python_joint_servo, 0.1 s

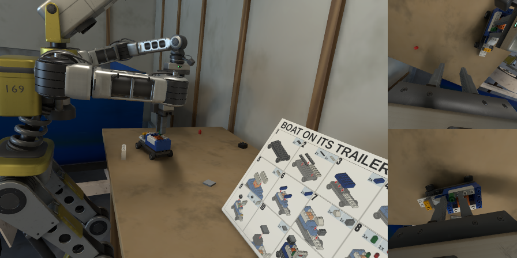R joints 85 2 -89 87 85 -91 70, 394 71 99, 0 0 -100, 25 -97 0, 27. L joints 105 42 -90 85 100 -101 -32, 492 222 241, 0 1 -100, -97 -24 0, 38. Torso joints 334. Base. Camera 118 -970 419, 36 89 -27, 93 -35 9
right.servo_j([1.492, 0.036, -1.548, 1.515, 1.492, -1.588, 1.223])
right.gripper.move(0.027)
left.servo_j([1.840, 0.726, -1.572, 1.487, 1.753, -1.767, -0.552])
left.gripper.move(0.038)
torso.move(0.334)
base.move(0.000, 0.000, 0.000)

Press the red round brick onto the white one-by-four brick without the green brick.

right.servo_j([1.530, 0.096, -1.505, 1.572, 1.531, -1.632, 1.187])
right.gripper.move(0.067)
left.servo_j([1.808, 0.686, -1.602, 1.395, 1.693, -1.751, -0.836])
